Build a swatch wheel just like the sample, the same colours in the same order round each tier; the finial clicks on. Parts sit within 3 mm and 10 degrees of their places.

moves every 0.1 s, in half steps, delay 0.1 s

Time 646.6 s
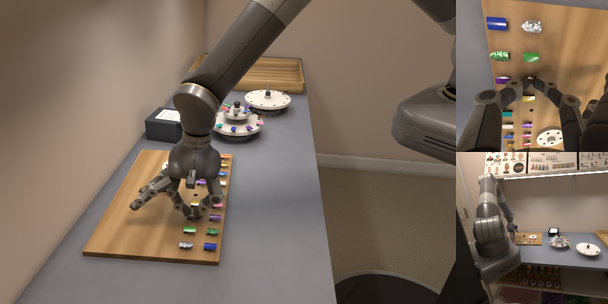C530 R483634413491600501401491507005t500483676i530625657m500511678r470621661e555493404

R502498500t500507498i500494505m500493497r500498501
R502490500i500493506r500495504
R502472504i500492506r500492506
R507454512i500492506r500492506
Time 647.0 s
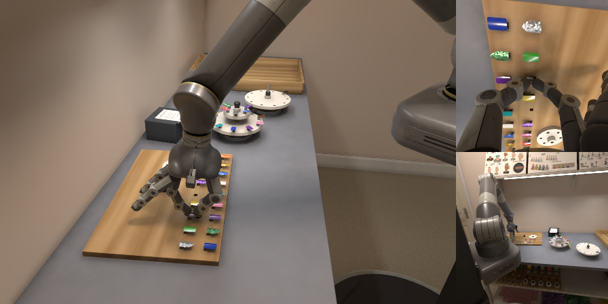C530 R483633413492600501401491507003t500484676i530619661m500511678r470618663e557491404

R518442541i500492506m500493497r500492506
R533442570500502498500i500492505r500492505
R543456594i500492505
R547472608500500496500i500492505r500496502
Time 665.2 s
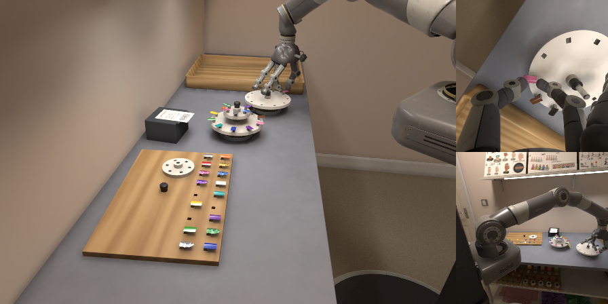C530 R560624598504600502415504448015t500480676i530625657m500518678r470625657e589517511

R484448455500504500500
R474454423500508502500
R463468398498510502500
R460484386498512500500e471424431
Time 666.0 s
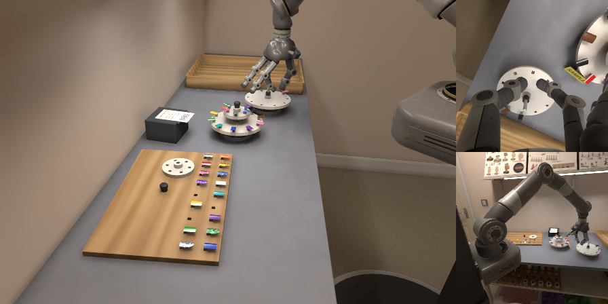C530 R547613560501600502409502460015t500480676i530625657m500518678r470625657e581484485

R458500380498510502500
R458500380498512500500
R460500382498512500500
R458500382498510502500
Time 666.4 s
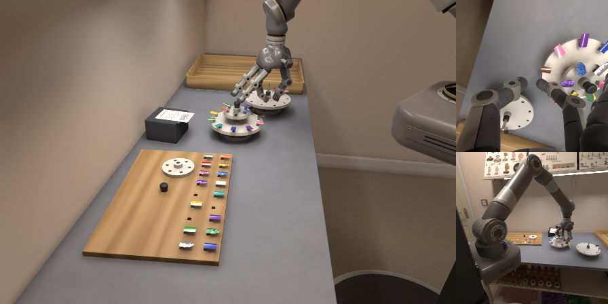C530 R539613536500600501406500467015t500480676i530625657m500518678r470625657e578478474

R460498382498510502500
R460498382498512502500e487478435
R460500382498512502500e487482435
R458502382498510502500e489486436
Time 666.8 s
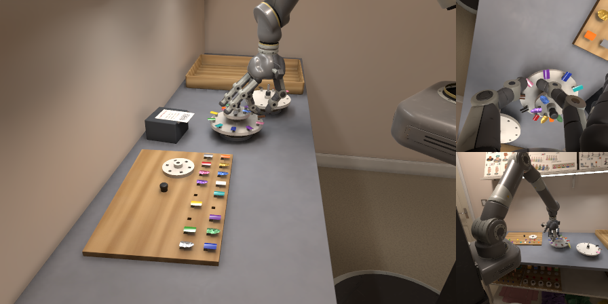C530 R530612510498600500403498475015t500480676i530625657m500518678r470625657e576471459

R460502382498510502500e491490436
R460502382498512502500e493490436
R460506382498512502500e491496438
R460510382498510502500e487500439
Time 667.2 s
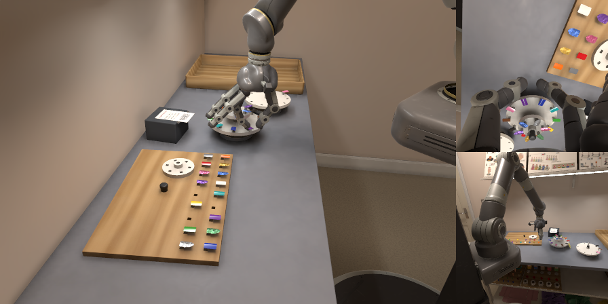C530 R521613483497600500401497484015t500480676i530625657m500518678r470625657e574469444

R460516384498510504500e485506437
R460522384498510504500e483512437
R460526386500510502500e479518437
R460528386500510502500e479522437
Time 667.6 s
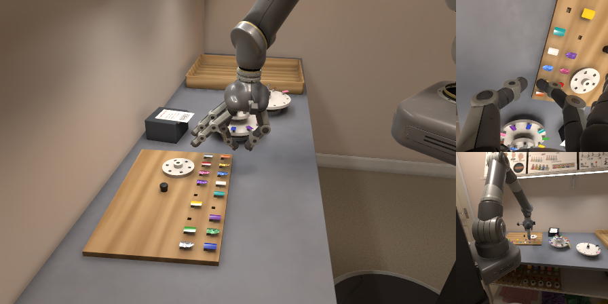C530 R510617453494600500400494494015t500480676i530625657m500518678r470625657e569471426

R460532386498510504500e479528435
R460534386498512504500e481532431
R463532390500512502500
R465530398500508502500
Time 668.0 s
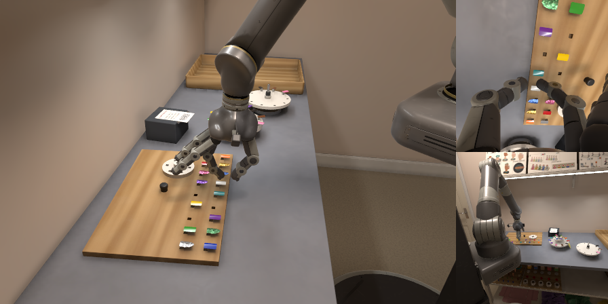C530 R503624431493600500400493502015t500480676i530625657m500518678r470625657e565476414

R474524419500506504500
R483516447
R491506474498502502500
hold
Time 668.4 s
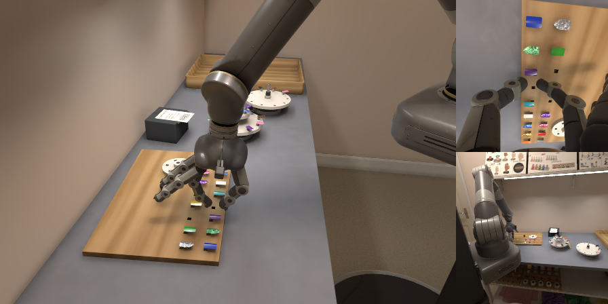C530 R496629413492600501401492507015t500480676i530625657m500518678r470625657e563483401

hold
hold
hold
hold
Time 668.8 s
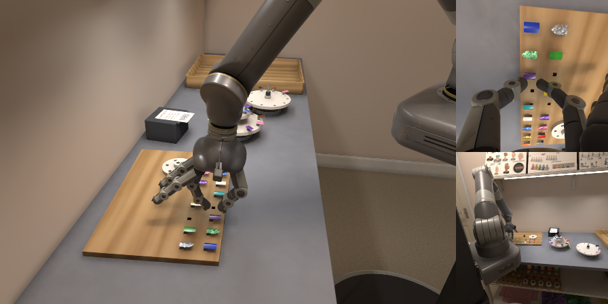C530 R496629412491600501401491507015t500480676i530625657m500518678r470625657e563483402

R500512500
R500522498
R500524498
R500518500t500504500m500496500
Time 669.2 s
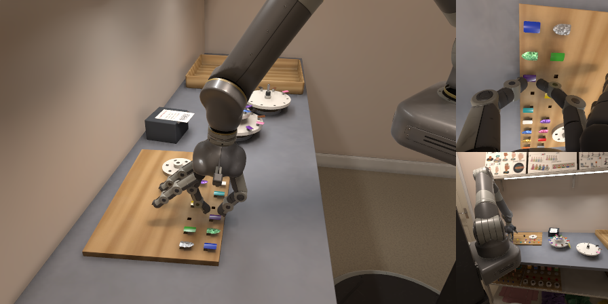C530 R496633412491600501401491507015t500480676i530625657m500518678r470625657e561486402

R502510500t500505500m500495500
R500504500t500505500
Rt500505500m500495500
Rt500505500m500495500
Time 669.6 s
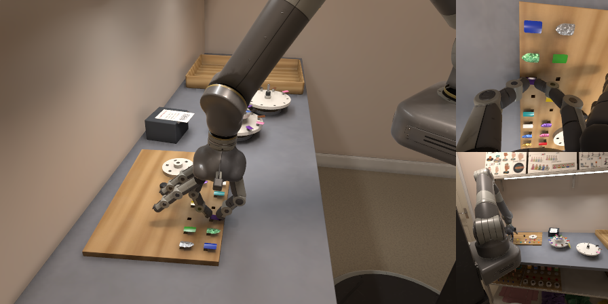C530 R496634412491600501401491507006t500484676i530625657m500513678r470625657e560486402

Rt500499500m500495500
Rt500499500m500495500
Rt500504498i500499501m500496498r500499501
Rt500507498i500493506m500493497r500493506
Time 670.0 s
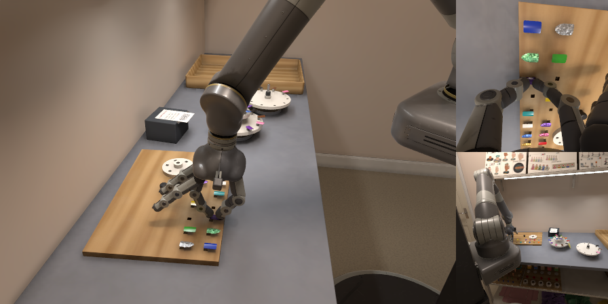C530 R496634412491600501401491507003t500483676i530625657m500510679r470625657e561486402

hold
R500498500i500492506m500493497r500492506
R500490502i500492506r500492506
R502468506i500492506r500492506
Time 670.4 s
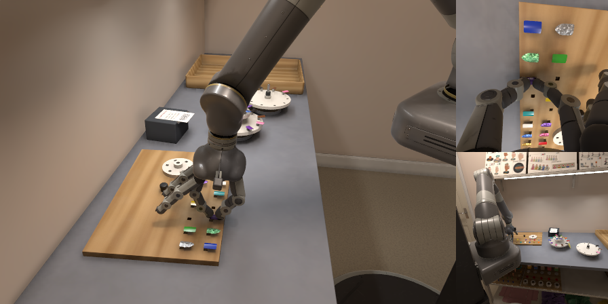C530 R496634412491600501401491507003t500485676i530617663m500511679r470617663e561486402

R507450516i500492505r500492505
R518442547i500492505r500492505
R530442579500500498500i500492505r500492505
R539456604500500496500i500492504r500492504e523458553
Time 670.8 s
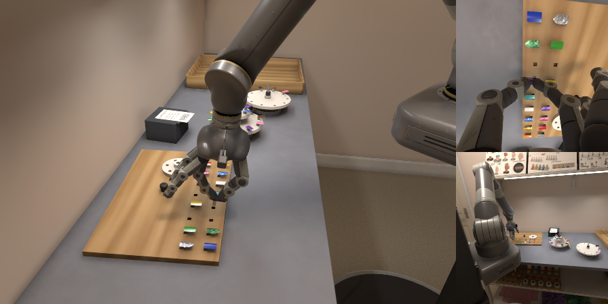C530 R499623419491600501401491507003t500485676i530607670m500511679r470607670e565479405

R546470616e517470557
R546480618500500496500e513476565
R546484620
R546486620500502496500
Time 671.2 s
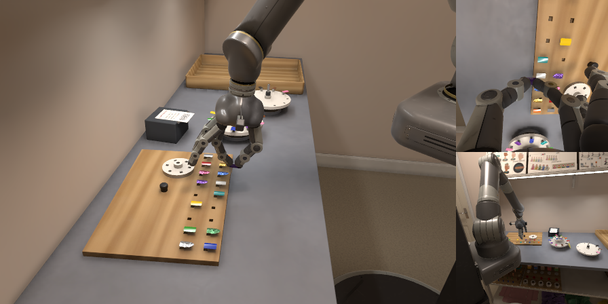C530 R510616448493600500400493507003t500485676i530600673m500511679r470600673e571470423

R546486620
R546484620502500496500
R546484618
R546484618500500496500e509498554
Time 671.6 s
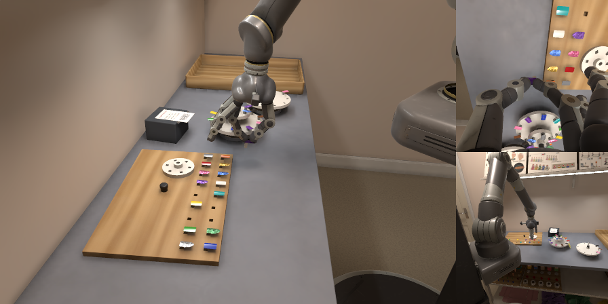C530 R519613471495600500400495507003t500485676i530600673m500511679r470600673e573468434

R546486620500500496500
R546486620
R546484620502500496500
R548484620
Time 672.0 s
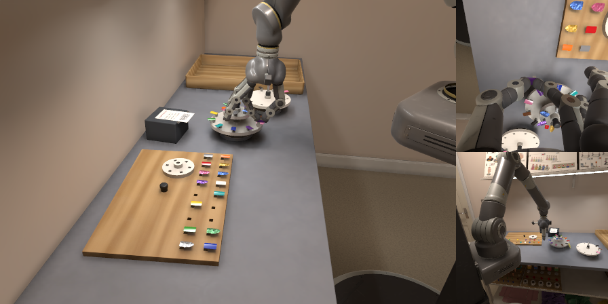C530 R531609501498600500400498507003t500485676i530600673m500511679r470600673e576468450

R546484620500502498500
R546484620500502498500e505518556
R546484618502500496500
R544484618
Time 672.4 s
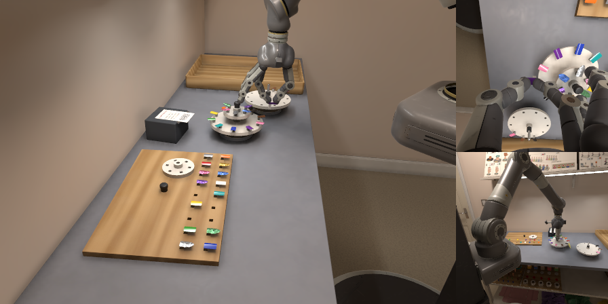C530 R541606528500600500400500508003t500485676i530600673m500511679r470600673e578472463

R546486620500500498500
R548490620500500498500
R546498620502500498500
R544510618502500498500e503556572
